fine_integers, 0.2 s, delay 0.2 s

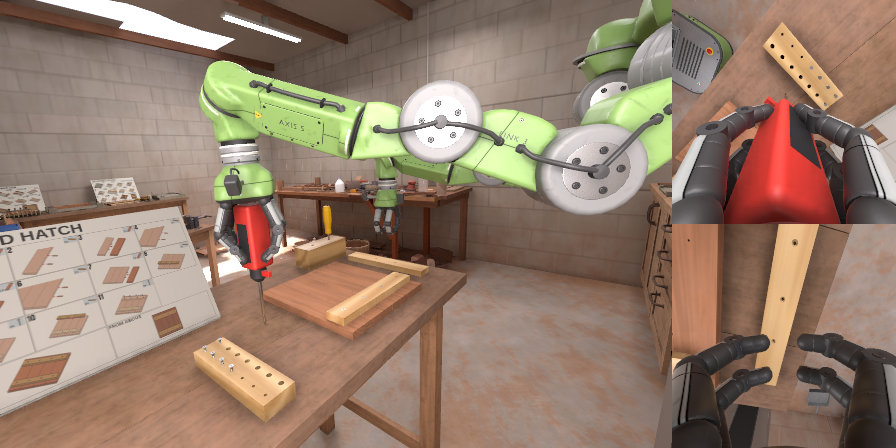R 599 -243 108, 0 0 -100, 0 -100 0, 24, tips 18 -20 130, 18 20 131, -18 20 131, -18 -20 131. L 645 325 214, -3 -3 -100, 85 52 -4, 18, tips 21 16 144, 18 -18 145, -18 -17 145, -18 18 145. Base. Camera 288 699 364, 46 -86 -21, -89 -46 -6
59924,-24350,10843,-31403,-77,-59,2383,1845,-1991,13043,1842,1993,13067,-1842,2013,13100,-1842,-1998,13060,64492,32547,21364,-15332,-27239,625,1796,2052,1605,14431,1842,-1790,14520,-1842,-1657,14489,-1842,1754,14474,0,0,0

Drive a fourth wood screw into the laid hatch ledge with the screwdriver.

59931,-24296,10828,-31397,-77,-43,2414,1845,-1976,13094,1842,2049,13077,-1842,2023,13093,-1842,-1967,13052,66788,39070,20021,-15351,-27313,450,296,1760,-1391,12724,1742,2624,11718,-1942,2633,11589,-1942,-2436,11782,-6,-4,5
